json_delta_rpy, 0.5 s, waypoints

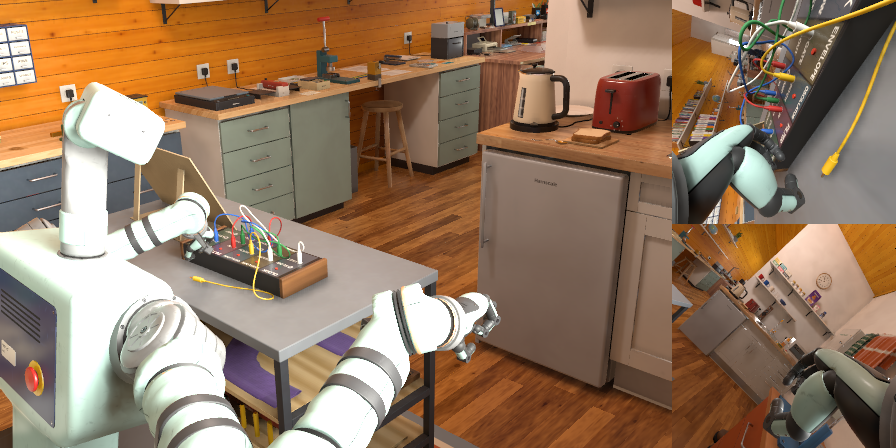R 389 -460 251, 50 0 -87, 87 0 50, 12, tips 14 22 90, 14 56 91, 6 37 62. L 530 466 69, -15 49 -86, -94 -35 -4, 12, tips 15 -22 90, 14 -57 92, 5 -37 62. Base. Camera -330 -948 748, 64 68 -35, 72 -70 -4

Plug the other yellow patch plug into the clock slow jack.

{"right": {"position": {"x": 0.3, "y": -0.1, "z": -0.2}, "grip": 0.16, "thumb": {"thumb_x": -0.1, "thumb_y": -0.1, "thumb_z": 0.0}, "index": {"index_x": -0.4, "index_y": -0.1, "index_z": -0.1}, "middle": {"middle_x": -0.8, "middle_y": -0.5, "middle_z": -0.8}}, "left": {"position": {"x": -0.5, "y": 0.3, "z": -47.2}, "rotation": {"roll": 8.7, "pitch": 4.0, "yaw": -4.9}, "thumb": {"thumb_x": 0.0, "thumb_y": 0.0, "thumb_z": 0.4}, "index": {"index_x": 0.2, "index_y": -0.1, "index_z": 0.0}, "middle": {"middle_x": 0.0, "middle_y": -0.1, "middle_z": -0.4}}, "base": {"forward": 0.0, "left": -0.1, "turn_left": 0.0}}
